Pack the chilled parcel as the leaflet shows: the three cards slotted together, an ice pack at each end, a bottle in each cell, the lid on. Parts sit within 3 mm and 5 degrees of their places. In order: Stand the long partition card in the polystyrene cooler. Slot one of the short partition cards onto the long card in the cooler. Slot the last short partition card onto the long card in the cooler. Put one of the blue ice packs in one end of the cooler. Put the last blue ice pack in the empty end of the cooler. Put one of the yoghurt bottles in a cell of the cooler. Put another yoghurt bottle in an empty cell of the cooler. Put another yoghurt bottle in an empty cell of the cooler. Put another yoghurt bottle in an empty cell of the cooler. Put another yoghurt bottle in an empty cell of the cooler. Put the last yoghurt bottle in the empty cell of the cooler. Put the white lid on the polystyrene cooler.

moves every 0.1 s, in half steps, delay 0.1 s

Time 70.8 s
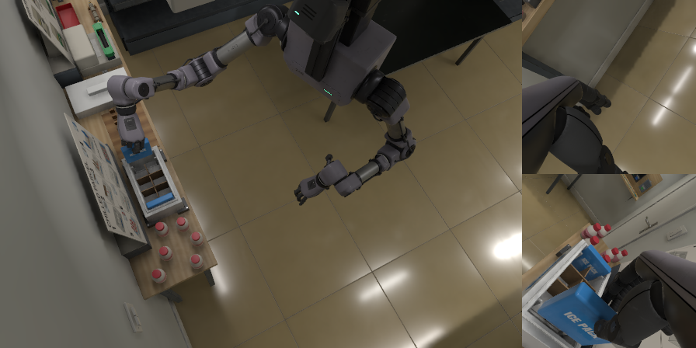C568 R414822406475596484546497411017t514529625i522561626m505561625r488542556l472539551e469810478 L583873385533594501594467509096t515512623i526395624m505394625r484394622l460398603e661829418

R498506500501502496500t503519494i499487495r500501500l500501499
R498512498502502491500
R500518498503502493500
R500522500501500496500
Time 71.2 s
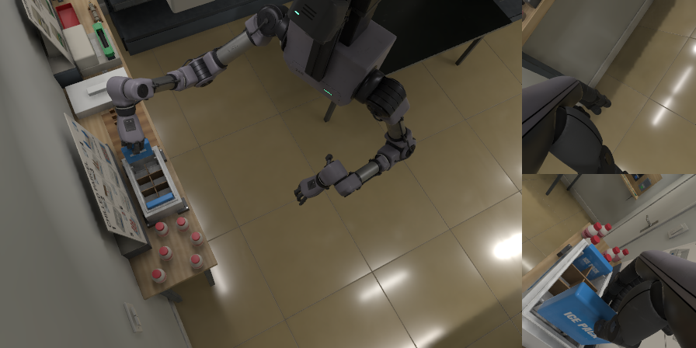C568 R413824405479597485545496411017t515529625i522560626m505561625r488543556l472540550e469810477 L583873385533594501594467509096t515512623i526395624m505394625r484394622l460398603e661829418

R500528500502500498500
R500528500
R500534500
R500542500
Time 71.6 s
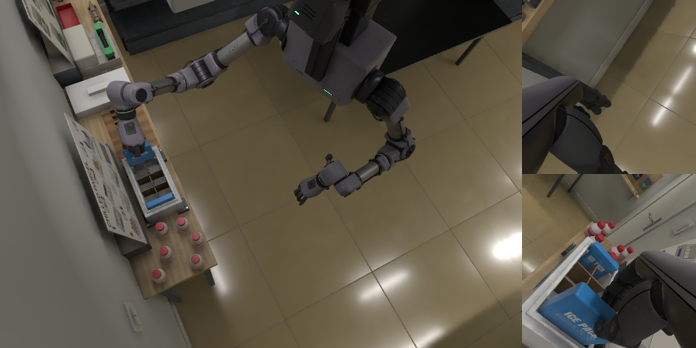C568 R414830405480597486545496411017t515529625i522560626m505561625r488543556l472540550e470811477 L583873385533594501594467509096t515512623i526395624m505394625r484394622l460398603e661829417

R500550500m500494498
R500550500
R500542500
R500532500
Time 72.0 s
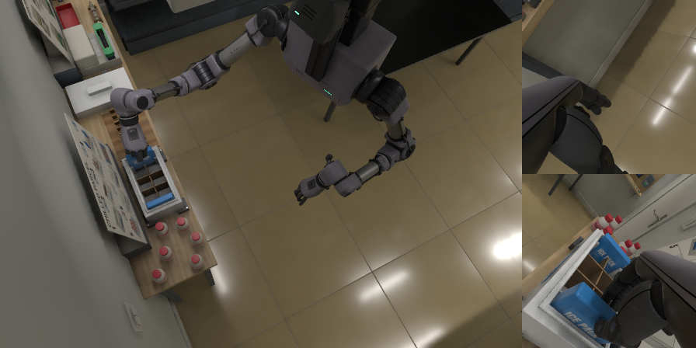C568 R414840405480597486545496411017t515529625i522560626m505561625r488543556l472540550e472814478 L583873385533594501594467509096t515512623i526395624m505394625r484394622l460398603e661829417

R500522500
R500518500
hold
hold
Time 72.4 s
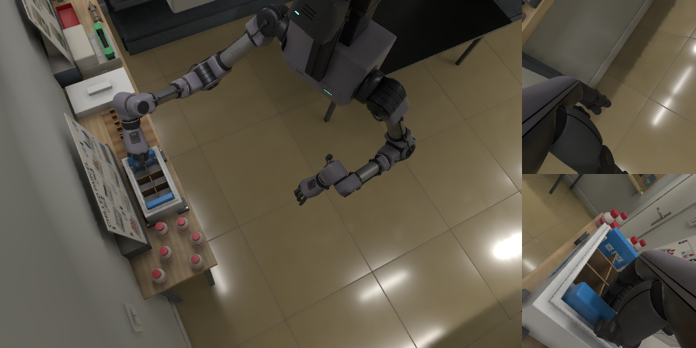C568 R414846406480597486545496411017t515529625i522560626m505561625r488543556l472540550e474815478 L583873385533594501594467509096t515512623i526395624m505394625r484394622l460398603e661829417

hold
R498500500
Rt503514496i499490496m500495498
Rt501505499i500496499m500498499
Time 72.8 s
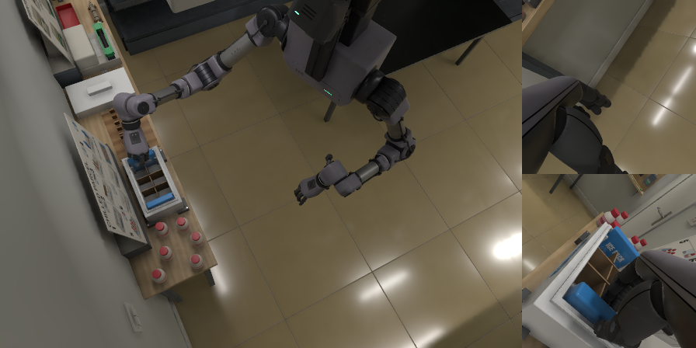C568 R414846406480597486545496411017t515529625i522560626m505561625r488543556l472540550e474815478 L583873385533594501594467509096t515512623i526395624m505394625r484394622l460398603e661829417

Rt500499500i500501500m500501500
hold
Ri500501500m500501500
Rt500499500m500501500
Rt500497500i500503500m500503500
Rt500494500i501508500m500506500r500499503l500499503
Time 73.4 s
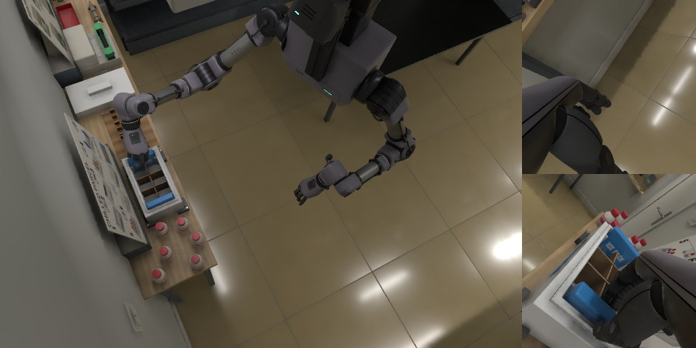C568 R413846406480597486545496411022t515527625i522563626m505563626r488543556l472540550e474815478 L583873385533594501594467509096t515512623i526395624m505394625r484394622l460398603e661829417

Rt500496500m500506500r500498506l501498505
Rt500499500r500497507l501498506
Ri500501500r500498506l500499505
Ri500500499r500499504l500499504
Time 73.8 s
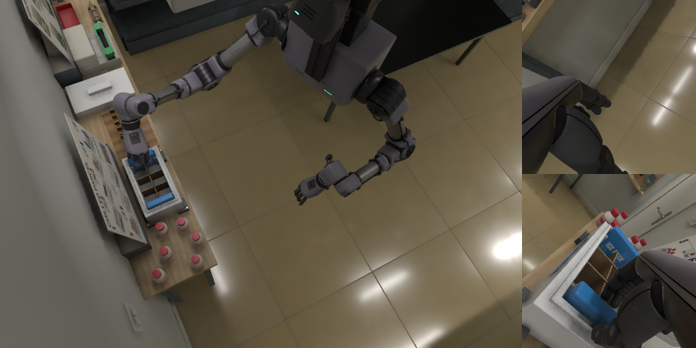C568 R413846406480597486545496411033t515523625i523571626m505570626r489540562l473538556e474815478 L583873385533594501594467509096t515512623i526395624m505394625r484394622l460398603e661829417

hold
hold
R500496500t500501500r500500501
R500480500
R498462500498504502500
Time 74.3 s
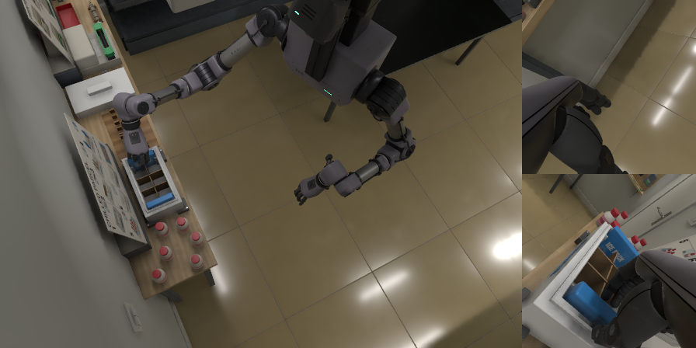C568 R413846406480597486545496411032t515523625i523570625m505570626r489540566l473537559e474815478 L583873385533594501594467509096t515512623i526395624m505394625r484394622l460398603e661829417

R494460501495512507500
R491468504490520512500
R489480504489526517500
R487488505490528519500
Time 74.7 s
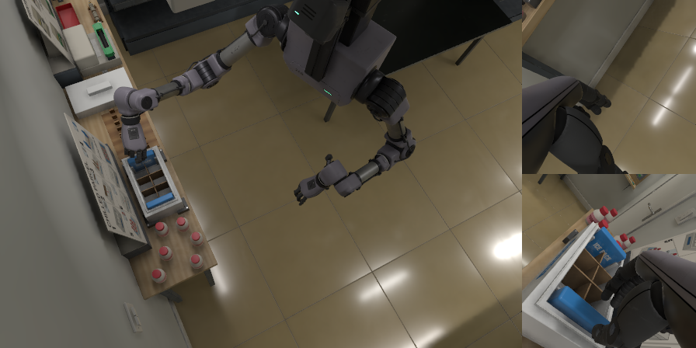C568 R412838406474595485537495407031t515524625i523570625m505570626r489540566l473537559e474816481 L583873385533594501594467509096t515512623i526395624m505394625r484394622l460398603e661829417

R486494503492528518500
R486498503492528518500
R486500503494526520500
R488500503496522519500
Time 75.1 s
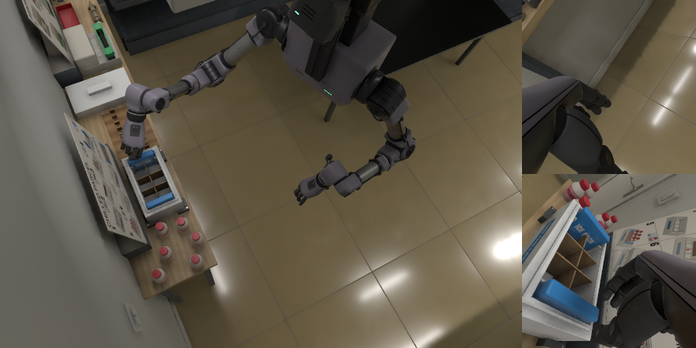C568 R408836407458589486517493402031t515524625i523570625m505570626r489540566l473537559e479821486 L583873385533594501594467509096t515512623i526395624m505394625r484394622l460398603e661829417

R492500502497518515500
R494500501498512511500
hold
hold
